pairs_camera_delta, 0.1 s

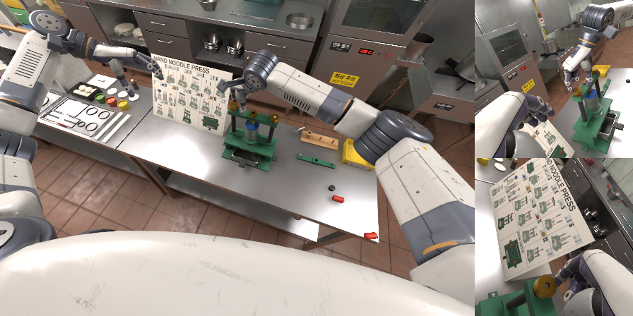R 4 -190 667, 0 53 85, -42 -77 48, 27, tips 15 20 124, 15 79 126, 6 44 74, -10 41 66, -21 40 59. L -290 -232 571, 39 65 65, -84 54 -3, 90, tips 15 6 124, 20 -99 125, 4 -99 125, -12 -99 121, -28 -99 105. Base. Head 9 58. Camera 1504, 0 -53 -85

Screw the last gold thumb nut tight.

R: position x=+7 y=+11 z=-7 rotation rx=-0.1 ry=-0.1 rz=+0.0 grip=-4 thumb thumb_x=+0 thumb_y=+0 thumb_z=+0 index index_x=+0 index_y=-8 index_z=-1 middle middle_x=+0 middle_y=+0 middle_z=+0 ring ring_x=+0 ring_y=+0 ring_z=+0 little little_x=+0 little_y=-1 little_z=+1 | L: position x=+1 y=+0 z=-1 rotation rx=+0.0 ry=+0.0 rz=+0.0 grip=+1 thumb thumb_x=+0 thumb_y=+0 thumb_z=+0 index index_x=+0 index_y=-1 index_z=+0 middle middle_x=+0 middle_y=+1 middle_z=+0 little little_x=+0 little_y=+1 little_z=+0 | base forward=+0 left=+0 turn_left=+0.0 | head pan=-0.1 tilt=+0.0
